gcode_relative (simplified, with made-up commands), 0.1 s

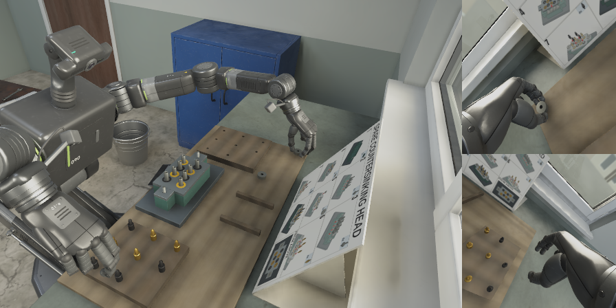R 552 -353 165, 0 0 -100, 100 -1 0, 47, tips 15 16 124, 24 78 126, 7 77 126, -10 40 66, -21 39 60. L 754 326 28, 0 0 -100, -98 18 0, 22, tips 15 -26 125, 24 -64 126, 7 -63 126, -10 -40 66, -22 -39 60. Base. Camera 875 -550 633, -31 74 -60, 91 42 5

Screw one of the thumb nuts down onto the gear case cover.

T1 G91 G1 X0.0 Y0.0 Z0.0 A0.0 B0.0 C0.0 S47.3
T2 G91 G1 X0.3 Y0.1 Z-0.2 A0.0 B0.0 C0.0 S6.4
T2 M100 (thumb) 0.0 1.1 1.0
T2 M100 (ring) 0.0 1.0 -1.0
